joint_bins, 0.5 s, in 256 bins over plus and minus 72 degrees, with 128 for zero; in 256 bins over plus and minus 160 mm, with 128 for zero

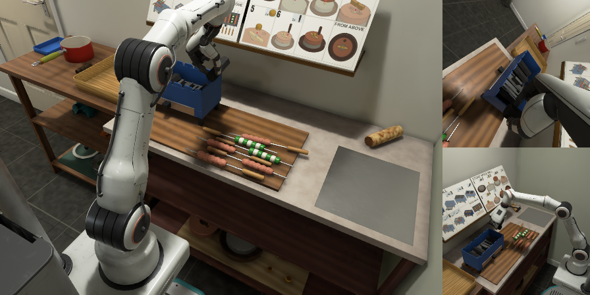R joints -6 25 68 -3 81 -115, 722 122 1101, 30 -28 -91, 8 96 -27, 16, tips 22 41 176, 23 92 178, 9 64 89, -14 61 80, -31 59 72. Torso joints 470. Base. Camera -224 -400 1678, 67 33 -66, 47 -88 3

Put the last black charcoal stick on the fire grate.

114 146 102 121 149 142 0 128 128 128 128 128 128 128 128 128 128 128 128 128 128 128 128 128 128 128
